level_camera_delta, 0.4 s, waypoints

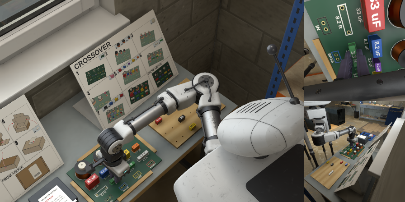R -125 1389 790, 0 100 0, -71 0 71, 11. Base. Camera 2180, 0 77 63, 100 0 0

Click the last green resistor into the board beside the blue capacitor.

R500497501500500500515
